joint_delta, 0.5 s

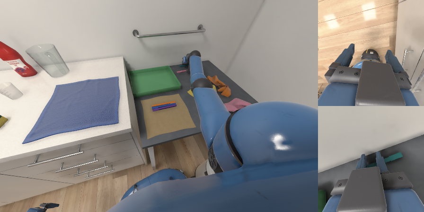R joints 31 70 28 11 -47 -13, 821 -625 805, 74 -29 -61, -36 -93 0, 31. L joints 60 -1 110 0 -109 -2, 251 515 504, 0 0 -100, 85 -53 0, 94. Torso joints 357. Base. Head -25 50. Camera 100 -32 1279, 58 -27 -77, -42 -91 0

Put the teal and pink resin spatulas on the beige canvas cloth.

R503460602517395470500 B500500500 E501501
